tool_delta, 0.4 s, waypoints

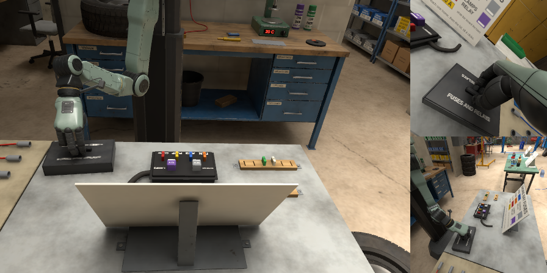R -369 603 791, 0 100 0, 18 0 -98, 11, tips 19 40 149, 31 70 150, 8 71 150, -13 48 79. Camera 665, 4 56 83, 100 -7 0

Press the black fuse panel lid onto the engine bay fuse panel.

R500500479500500500489t502518494i499492497m499492497r500500495
